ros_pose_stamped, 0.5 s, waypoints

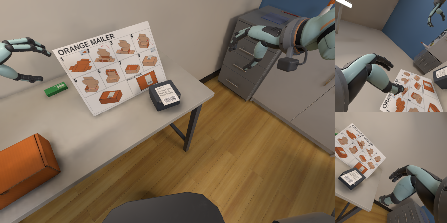R 444 -263 346, 32 12 -94, 88 32 34, 53, tips 13 6 104, 18 72 106, 4 73 105. L 474 249 346, 50 -50 -71, -50 50 -71, 54, tips 12 -5 104, 18 -72 106, 4 -72 105. Base. Head -8 49. Camera 111 -14 586, 59 -10 -80, -15 -99 1
right_pose: {position: {x: 0.4437, y: -0.2630, z: 0.3459}, orientation: {x: 0.566, y: 0.805, z: 0.143, w: 0.101}}
right_gripper: {position: 0.0535}
right_thumb: {thumb_x: 0.0126, thumb_y: 0.0064, thumb_z: 0.1043}
right_index: {index_x: 0.0176, index_y: 0.0722, index_z: 0.1055}
right_middle: {middle_x: 0.0035, middle_y: 0.0726, middle_z: 0.1051}
left_pose: {position: {x: 0.4744, y: 0.2491, z: 0.3463}, orientation: {x: -0.354, y: 0.854, z: -0.353, w: 0.146}}
left_gripper: {position: 0.0545}
left_thumb: {thumb_x: 0.0125, thumb_y: -0.0053, thumb_z: 0.1041}
left_index: {index_x: 0.0176, index_y: -0.0725, index_z: 0.1056}
left_middle: {middle_x: 0.0037, middle_y: -0.0723, middle_z: 0.1053}
base: {forward: 0.0000, left: 0.0000, turn_left: 0.000}
head: {pan: -0.148, tilt: 0.847}

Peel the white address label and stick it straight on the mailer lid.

right_pose: {position: {x: 0.4557, y: -0.2259, z: 0.2803}, orientation: {x: 0.562, y: 0.785, z: 0.208, w: 0.156}}
right_gripper: {position: 0.0288}
right_thumb: {thumb_x: 0.0127, thumb_y: 0.0200, thumb_z: 0.1044}
right_index: {index_x: 0.0176, index_y: 0.0598, index_z: 0.1056}
right_middle: {middle_x: 0.0036, middle_y: 0.0589, middle_z: 0.1051}
left_pose: {position: {x: 0.4745, y: 0.2515, z: 0.3456}, orientation: {x: -0.354, y: 0.853, z: -0.354, w: 0.146}}
left_gripper: {position: 0.0544}
left_thumb: {thumb_x: 0.0126, thumb_y: -0.0055, thumb_z: 0.1042}
left_index: {index_x: 0.0178, index_y: -0.0730, index_z: 0.1054}
left_middle: {middle_x: 0.0037, middle_y: -0.0729, middle_z: 0.1048}
base: {forward: 0.0000, left: -0.0007, turn_left: -0.001}
